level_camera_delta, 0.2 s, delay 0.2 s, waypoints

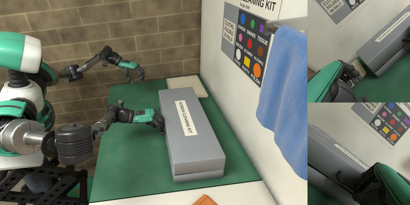R -36 629 766, 53 84 5, 84 -54 7, 0, tips 15 37 124, 21 52 124, 4 52 124, -13 53 121, -28 52 109. L -148 548 1067, 24 97 -6, -96 25 11, 37, tips 15 -21 125, 21 -73 125, 4 -73 125, -12 -73 121, -28 -76 109. Base. Camera 707, -5 55 84, 100 10 0

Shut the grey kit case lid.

R497503500500500501500t500515494i499497499m500498499r501494497l501496499 L499500500500500500501t499501499i500499500m500499499l500500500 B500500500
